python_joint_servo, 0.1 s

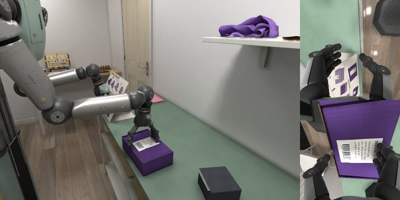R joints 15 -6 -6 79 -31 -102 25, 508 -117 95, -10 -4 -99, 97 23 -11, 119, tips 0 -62 145, 23 72 143, 0 75 143, -23 70 145. L joints -21 -8 11 127 -39 -89 24, 381 221 154, 28 -1 -96, -96 4 -28, 46, tips 0 33 144, 23 -31 147, 0 -31 147, -23 -31 147. Torso joints 937. Base. Camera 338 -844 591, 26 90 -36, 96 -28 -1
right.servo_j([0.263, -0.111, -0.106, 1.376, -0.538, -1.783, 0.430])
right.gripper.move(0.119)
right.move_thumb(0.000, -0.062, 0.145)
right.move_index(0.023, 0.072, 0.143)
right.move_middle(0.000, 0.075, 0.143)
right.move_ring(-0.023, 0.070, 0.145)
left.servo_j([-0.365, -0.137, 0.185, 2.210, -0.681, -1.549, 0.412])
left.gripper.move(0.046)
left.move_thumb(0.000, 0.033, 0.144)
left.move_index(0.023, -0.031, 0.147)
left.move_middle(0.000, -0.031, 0.147)
left.move_ring(-0.023, -0.031, 0.147)
torso.move(0.937)
base.move(0.000, 0.000, 0.000)

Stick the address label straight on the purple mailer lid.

right.servo_j([0.232, -0.099, -0.117, 1.408, -0.538, -1.765, 0.443])
right.gripper.move(0.106)
right.move_index(0.023, 0.076, 0.142)
right.move_middle(0.000, 0.061, 0.146)
right.move_ring(-0.023, 0.060, 0.147)
left.servo_j([-0.367, -0.139, 0.185, 2.214, -0.681, -1.550, 0.412])
left.gripper.move(0.047)
left.move_thumb(0.000, 0.033, 0.145)
left.move_middle(0.000, -0.030, 0.147)
